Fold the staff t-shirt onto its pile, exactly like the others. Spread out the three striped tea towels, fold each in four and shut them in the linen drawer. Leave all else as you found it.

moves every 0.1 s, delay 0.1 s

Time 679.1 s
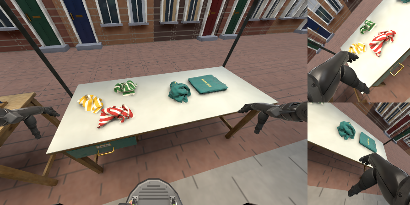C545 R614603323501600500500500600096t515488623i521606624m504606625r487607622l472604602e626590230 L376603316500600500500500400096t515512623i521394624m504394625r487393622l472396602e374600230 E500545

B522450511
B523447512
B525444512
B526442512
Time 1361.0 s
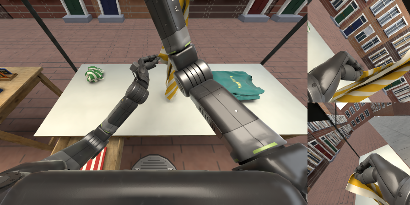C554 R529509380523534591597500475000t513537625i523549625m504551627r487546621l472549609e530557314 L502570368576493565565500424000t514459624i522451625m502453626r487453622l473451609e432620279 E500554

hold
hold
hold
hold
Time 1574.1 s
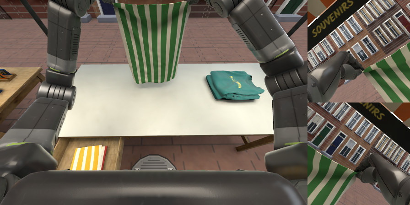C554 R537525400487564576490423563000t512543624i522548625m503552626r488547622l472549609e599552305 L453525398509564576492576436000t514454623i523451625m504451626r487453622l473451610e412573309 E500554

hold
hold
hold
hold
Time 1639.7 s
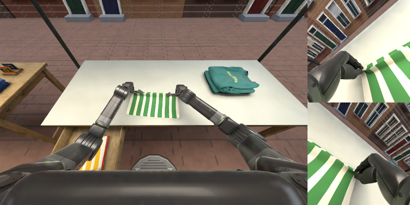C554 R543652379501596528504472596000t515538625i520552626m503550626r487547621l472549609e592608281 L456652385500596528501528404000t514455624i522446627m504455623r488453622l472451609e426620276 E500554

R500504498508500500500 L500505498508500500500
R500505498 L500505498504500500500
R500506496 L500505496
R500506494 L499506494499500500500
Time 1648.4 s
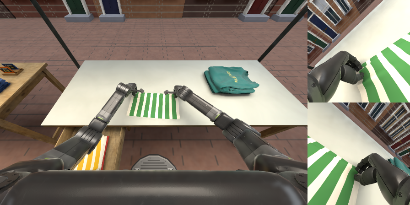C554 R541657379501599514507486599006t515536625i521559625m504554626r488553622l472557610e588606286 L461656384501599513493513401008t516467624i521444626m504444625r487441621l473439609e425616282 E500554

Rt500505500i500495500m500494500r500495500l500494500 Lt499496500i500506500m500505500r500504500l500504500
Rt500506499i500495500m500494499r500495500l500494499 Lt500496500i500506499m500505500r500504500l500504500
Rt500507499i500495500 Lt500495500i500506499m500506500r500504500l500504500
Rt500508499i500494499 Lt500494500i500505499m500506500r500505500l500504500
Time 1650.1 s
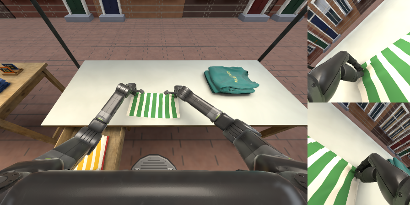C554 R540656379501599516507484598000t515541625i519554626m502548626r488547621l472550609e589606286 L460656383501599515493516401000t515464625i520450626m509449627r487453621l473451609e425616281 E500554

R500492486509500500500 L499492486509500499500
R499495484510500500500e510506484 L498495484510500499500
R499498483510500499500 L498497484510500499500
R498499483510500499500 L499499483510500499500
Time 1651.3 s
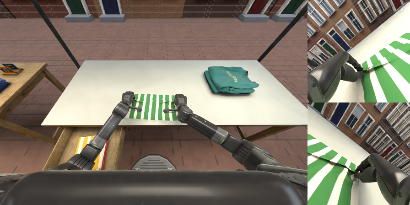C554 R540655365503588547506453588000t515541625i519553626m502547626r488547621l472550609e595615267 L459655370504588547493547412000t515464625i520449626m509449627r487453621l473451609e420627255 E500554

hold
L499499500
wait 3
R501501502501500500500 L500501501501500500500
R501502504502500500500 L500502502502500500500
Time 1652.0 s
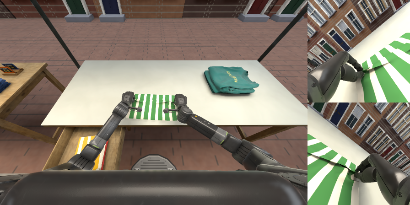C554 R540655365503588547506453588000t515541625i519553626m502547626r488547621l472550609e595615267 L459655370504588547493547412000t515464625i520449626m509449627r487453621l473451609e420627255 E500554

R501503506503500500500 L500503504503500500500
R501503508503500500500 L499503505503500500500
R501502510503500500500 L499503506503500500500
R500501510504500499500 L500502508504500499500
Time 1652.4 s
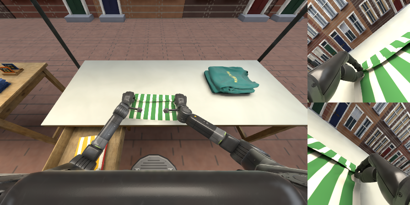C554 R540656369503586551506449586000t515541625i519553626m502548626r488547621l472550609e594616268 L459656372504586551493551414000t515464625i520449626m509449627r487453621l473451609e422628255 E500554

R501501510504500499500 L500502510504500500500
R501501510503500500500e496500505 L500502510503500500500
R501501509503500500500e497499505 L500502509502500500500
R500501507 L501502507
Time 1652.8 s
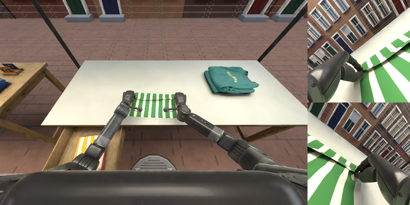C554 R541656373504584555506445583000t515541625i519553626m502548626r488547621l472550609e592616270 L459656376504583555494555417000t515464625i520449626m509449627r487453621l473451609e425628257 E500554

L500502504501499500500
L500502502
L500502501500500500500
hold
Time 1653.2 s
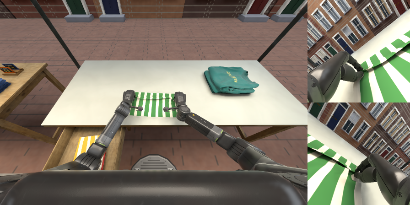C554 R541656374504583556506444583000t515541625i519553626m502548626r488547621l472550609e591616270 L460656377504583556494556417000t515464625i520449626m509449627r487453621l473451609e426628258 E500554

hold
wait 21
R500497501 L499498500
R500494502 L499495501
R500492503 L500493503
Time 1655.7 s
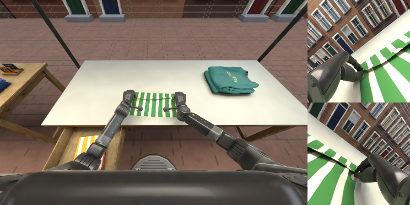C554 R541656374504583555506445583000t515541625i519553626m502548626r488547621l472550609e592616270 L460656377504583556494556417000t515464625i520449626m509449627r487453621l473451609e426628258 E500554

R500493504 L500493505
R501495506 L500495506
R501497508 L500497508
R500497511 L501497511
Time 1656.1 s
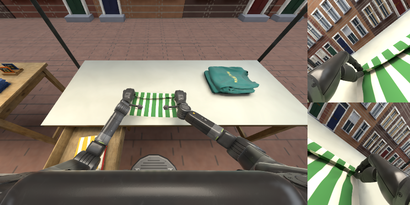C554 R541654376504583555506445583000t515541625i519553626m502547626r488547621l472550609e591615272 L460654379504583555494556417000t515464625i520449626m509449627r487453621l473451609e426627260 E500554

R500498512 L501498513
R501499511 L501499511
R501499509 L501499509
R500498505
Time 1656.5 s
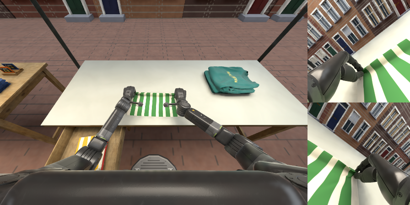C554 R541654380504583555506445583000t515541625i519553626m502547626r488547621l472550609e589614274 L460654384504583555494555417000t515464625i520449626m509449627r487453621l473451609e427626265 E500554

L500498501
hold
hold
hold
R500496498503500500500 L500496498503500500500
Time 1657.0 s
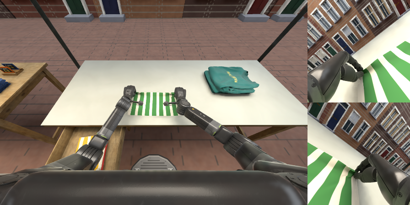C554 R541653381504583555506445583000t515541625i519553626m502547626r488547621l472550609e589614275 L460653385504583555494556417000t515464625i520449626m509449627r487453621l473451609e427626265 E500554

R500493496506500500500 L500493497506500500500
R499490495508500499500 L500490495508500499500
R499489495510500499500 L499489494509500499500
R499491495510500499500e500504492 L499490495510500499500
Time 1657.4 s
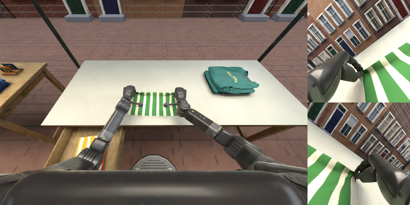C554 R541650380505577564505436577000t515541625i519553626m502547626r488547621l472550609e589616272 L460650384505577563494564423000t515464625i520449626m509449627r487453621l473451609e430628261 E500554

R499492496511500499500e500504493 L499492496511500499500
R500493496511500499500 L500493496511500499500
R500495496510500500500 L500495496511500500500
R500495497510500500500 L500495497510500500500
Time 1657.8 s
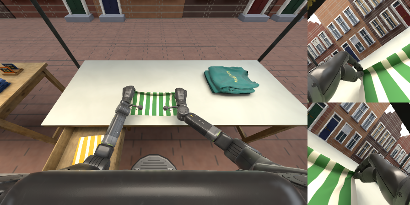C554 R541647379505567574505425566000t515541625i519553626m502547626r488547621l472550609e589618269 L460647383506566575495575434000t515464625i520449626m509449627r487453621l473451609e440631255 E500554

R499496497510500499500 L500497497510500499500
R499497498509500499500 L499498497508500499500
R499498498507500499500 L499499498506499499500
L499499499504499500500
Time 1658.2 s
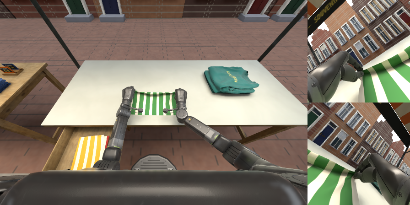C554 R541646379506558582504418557000t515541625i519553626m502547626r488547621l472550609e588619268 L460645382506558581496582442000t515464625i520449626m509449627r487453621l473451609e448631253 E500554

hold
hold
hold
hold
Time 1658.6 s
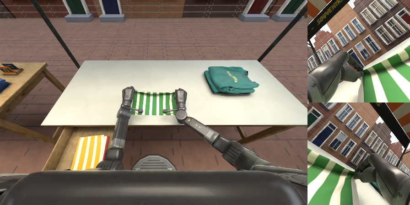C554 R541646379506556583503417556000t515541625i519553626m502547626r488547621l472550609e587619267 L460646382506556583496583444000t515464625i520449626m509449627r487453621l473451609e452631252 E500554

R500499500
hold
R501500501499500500500 L499500501498500500500
R501501503496500501500 L499501503496500500500
R502503505493500501500 L498502504494500500500
R502504506491500501500 L499504505491500500500
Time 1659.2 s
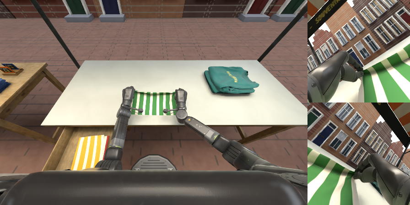C554 R541646379506558581504419558000t515541625i519553626m502547626r488547621l472550609e587619268 L460646383506558581496581442000t515464625i520449626m509449627r487453621l473451609e450631253 E500554

R502506506490500500500 L498506505489500501500
R501506505489500500500 L499507505489500501500e472496513
R500507504489500501500 L499508504489500501500e475494513
R500507503489500501500 L500508503489501501500e476493514
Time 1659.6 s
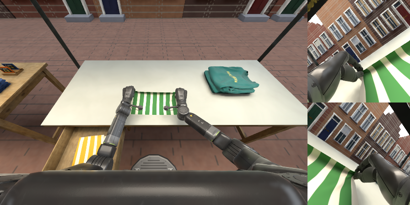C554 R542650382505571571505429571000t515541625i519553626m502548626r488547621l472550609e588617271 L460650385505571571495571430000t515464625i520449626m509449627r487453621l473451609e437629259 E500554

R500507502489500501500 L500506502489501501500e476493514
R500505500489500501500 L499505500489500501500e478493514
R500503497489500501500 L499503497489500501500
R500502494489500500500 L499503494489500501500
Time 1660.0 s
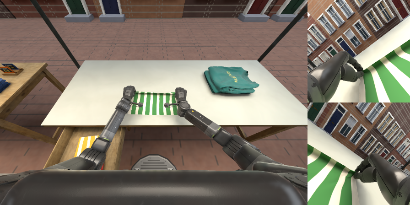C554 R542653382504581559506441581000t515541625i519554626m502548626r488547621l472550609e589615274 L459653385504581559494559419000t515464625i520449626m509449627r487453621l473451609e428626264 E500554

R500502492489500500500 L499503492489500501500e489495506
R499501492489500501500 L500501492489500500500e492495507
R500501494489500501500 L500501493489500501500e492494509
R500501496489500501500 L500500495489500501500e492493511
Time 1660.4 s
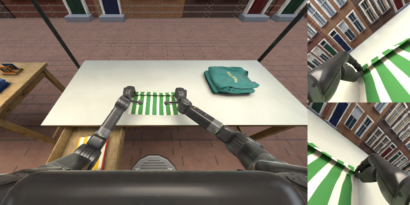C554 R542655379503588547506453588000t515541625i519554626m502548626r488547621l472550609e591613276 L459655382504588547494547412000t515464625i520449626m509449627r487453621l473451609e425625266 E500554

R500501496488500501500 L499500497489500501500e494493513
R500500497488500501500 L499501497488500501500
R500499498490500500500 L499500498489500501500
R500499498492500500500 L499499498492500500500
